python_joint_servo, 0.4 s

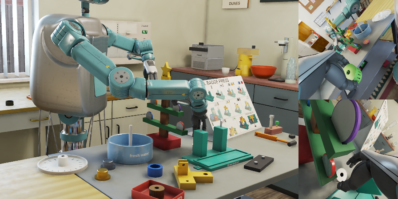R joints 57 20 -36 51 66 -76 -67, 587 -206 60, 1 -12 -99, 26 96 -11, 62, tips 15 8 125, 21 85 125, 4 85 126. L joints 66 62 -71 141 63 -61 20, 340 136 193, 0 0 -100, -53 85 0, 50, tips 15 -14 124, 21 -78 125, 4 -78 125. Torso joints 344. Base. Camera 581 -1690 488, -13 97 -19, 99 14 3
right.servo_j([1.000, 0.351, -0.634, 0.882, 1.158, -1.323, -1.163])
right.gripper.move(0.062)
right.move_thumb(0.015, 0.008, 0.125)
right.move_index(0.021, 0.085, 0.125)
right.move_middle(0.004, 0.085, 0.126)
left.servo_j([1.144, 1.084, -1.237, 2.461, 1.101, -1.061, 0.356])
left.gripper.move(0.050)
left.move_thumb(0.015, -0.014, 0.124)
left.move_index(0.021, -0.078, 0.125)
left.move_middle(0.004, -0.078, 0.125)
torso.move(0.344)
base.move(0.000, 0.000, 0.000)

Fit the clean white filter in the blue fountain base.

right.servo_j([0.986, 0.327, -0.633, 0.806, 1.156, -1.274, -1.222])
right.gripper.move(0.052)
right.move_thumb(0.015, 0.013, 0.125)
right.move_index(0.021, 0.080, 0.125)
right.move_middle(0.004, 0.080, 0.126)
left.gripper.move(0.035)
left.move_thumb(0.016, -0.030, 0.122)
left.move_index(0.021, -0.068, 0.124)
left.move_middle(0.004, -0.073, 0.124)
